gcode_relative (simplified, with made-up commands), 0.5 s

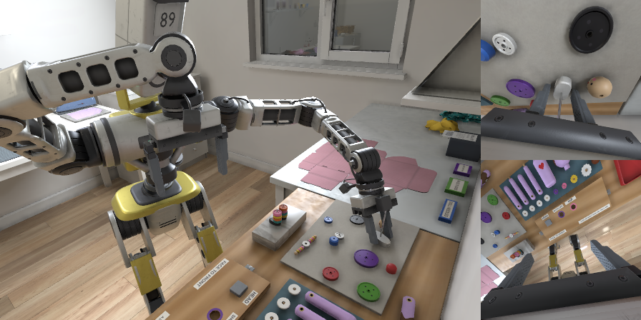R 402 -36 1106, 0 0 -100, 0 -100 0, 110. L 503 424 807, 43 -7 -90, 16 99 0, 41. Base. Camera 847 -198 1369, -77 45 -45, 53 85 -6

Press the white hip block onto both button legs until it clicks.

T2 G91 G1 X0.2 Y0.5 Z-0.6 A0.0 B0.0 C0.0 S0.0
